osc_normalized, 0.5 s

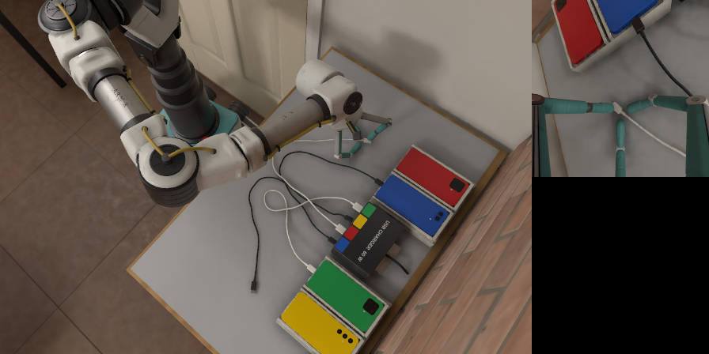R 649 24 -12, 43 19 -88, -80 -36 -47, 23, tips 0 -18 168, 15 9 167, -15 9 167. Camera 718 -477 955, -24 28 -93, 85 52 -6

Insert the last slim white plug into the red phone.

[-0.002, -0.001, -0.009, 0.000, 0.000, 0.000, 0.94, 0.000, 0.056, 0.000, -0.043, -0.027, 0.000, 0.043, -0.029, -0.002]
